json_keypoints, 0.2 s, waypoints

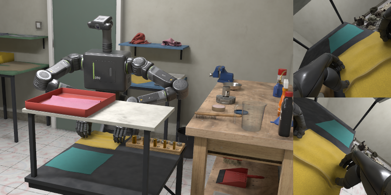R 373 1 21, 6 9 -99, 100 -7 6, 37, tips 14 17 125, 21 69 126, 4 70 126, -13 69 122, -28 71 109. L 395 197 22, 4 -10 -99, -99 14 -6, 38, tips 15 -16 125, 21 -69 126, 4 -70 126, -12 -70 121, -27 -72 109. Base. Camera 2231 745 767, -95 -20 -25, -22 98 3
{"right": {"points": [365.1, -9.9, 140.1, 344.4, 2.8, 19.1, 401.4, -1.2, 22.5], "thumb": [13.7, 17.1, 125.2], "index": [21.3, 68.6, 125.5], "middle": [4.1, 70.3, 126.1], "ring": [-12.6, 69.2, 121.7], "little": [-27.6, 71.0, 109.4]}, "left": {"points": [389.9, 209.2, 140.7, 366.4, 200.9, 19.8, 423.7, 192.6, 23.2], "thumb": [14.9, -16.3, 125.1], "index": [21.0, -69.1, 125.7], "middle": [4.2, -69.6, 125.7], "ring": [-12.4, -69.7, 121.4], "little": [-27.4, -72.2, 109.3]}, "base": [0.0, 0.0, 0.000]}

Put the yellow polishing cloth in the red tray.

{"right": {"points": [369.0, -11.1, 147.3, 332.1, 3.4, 26.6, 415.4, -2.5, 29.3], "thumb": [14.8, 5.1, 124.2], "index": [21.3, 84.6, 125.5], "middle": [4.1, 85.3, 125.1], "ring": [-12.6, 82.2, 121.7], "little": [-27.7, 88.0, 109.4]}, "left": {"points": [394.8, 207.9, 146.8, 355.4, 202.3, 26.5, 436.2, 190.6, 28.3], "thumb": [14.9, -5.6, 124.5], "index": [21.0, -85.1, 125.7], "middle": [4.2, -85.6, 125.7], "ring": [-12.4, -82.7, 122.4], "little": [-27.4, -85.2, 109.3]}}
